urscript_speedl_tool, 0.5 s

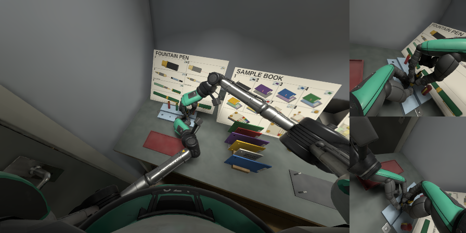R 68 483 384, 1 100 0, -100 1 -4, 1, tips 16 39 124, 24 54 125, 6 57 126, -10 43 56, -22 41 51. L 64 525 381, 42 50 76, 88 -1 -48, 1, tips 15 -38 124, 24 -53 126, 7 -55 125, -10 -42 56, -22 -41 51. Base. Head 1 50. Camera 572, 0 80 60, 100 0 0

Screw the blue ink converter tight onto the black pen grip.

speedl(in_tool([0.003, 0.000, -0.002, 0.00, 0.00, 1.93]), a=5) # right
rq_move(255) # right
set_thumb([0.000, 0.000, 0.000]) # right
set_index([0.000, 0.000, 0.000]) # right
set_middle([0.000, 0.000, 0.000]) # right
set_ring([0.000, 0.000, 0.000]) # right
set_little([0.000, 0.000, 0.000]) # right
speedl(in_tool([0.000, 0.000, 0.000, 0.00, 0.00, 0.00]), a=5) # left
rq_move(253) # left
set_thumb([0.000, 0.000, 0.000]) # left
set_index([0.000, 0.000, 0.000]) # left
set_middle([0.000, 0.000, 0.000]) # left
set_ring([0.000, 0.000, 0.000]) # left
set_little([0.000, 0.000, 0.000]) # left
set_base([0.000, 0.000, 0.000])
set_head([0.00, 0.00])
